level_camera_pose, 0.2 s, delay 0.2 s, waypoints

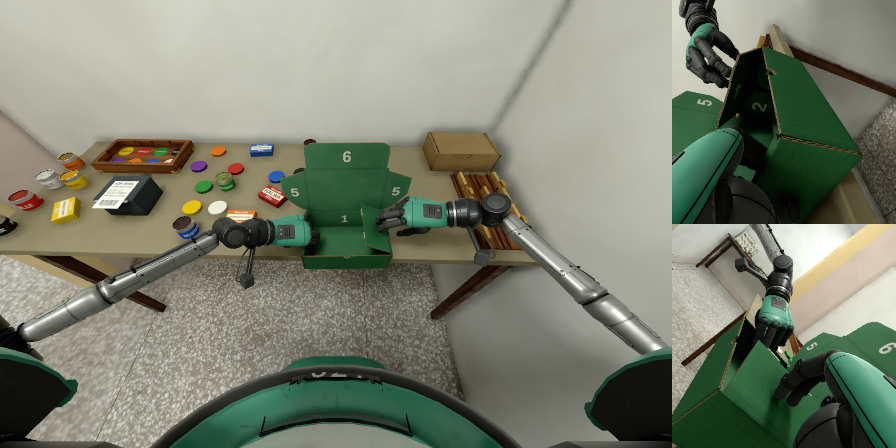R 142 472 337, -47 84 26, -88 -48 -1, 49, tips 15 14 124, 24 77 125, 6 79 125, -10 40 66, -21 39 60. L -83 528 344, 14 86 50, -99 16 0, 3, tips 15 -37 123, 20 -55 123, 8 -56 124, -10 -44 56, -22 -42 51. Base. Head 0 49. Camera 1345, 0 80 60, 100 0 0
R536618334453584526412452499049t500500500i500500500m500500500r500500500l500500500 L479632336514586550401516500003t500500500i500500500m500500500r500500500l500500500 B500500500 E500500

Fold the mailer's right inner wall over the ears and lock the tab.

R529624335468588536406467498050t500501500i500504501m500501500r500500499l501500500 L479635336514586549401516500000t506459476i500515493m497518489r500502501 B499500500 E499500
